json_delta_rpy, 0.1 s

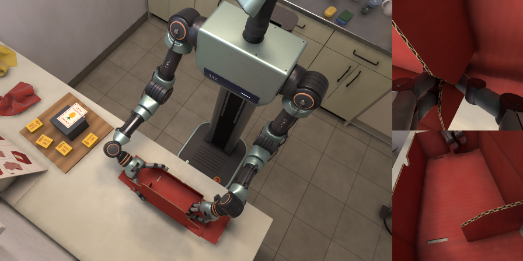R 501 -94 52, 1 88 -47, 99 -8 -13, 126, tips 0 -81 140, 12 76 144, -12 79 143. L 522 120 33, 33 -44 -83, 16 90 -41, 0, tips 0 5 143, 12 -9 147, -12 -9 147. Base. Camera 716 147 1244, -40 -17 -90, -53 84 8

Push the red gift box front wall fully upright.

{"right": {"position": {"x": 0.4, "y": 0.0, "z": -0.2}}}
